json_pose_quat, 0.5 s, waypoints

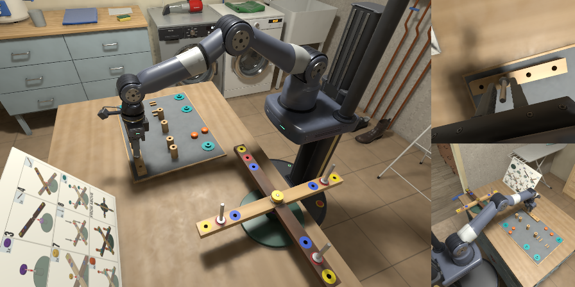R 745 57 65, 14 1 -99, 8 -100 0, 27. Base. Camera 704 704 636, -27 -69 -67, -94 35 2
{"arm": {"position": [0.745, 0.057, 0.065], "rotation": [0.004, -0.997, -0.040, -0.071], "gripper": 0.027}, "base": [0.000, 0.000, 0.000]}

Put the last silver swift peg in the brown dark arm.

{"arm": {"position": [0.745, 0.057, 0.059]}}
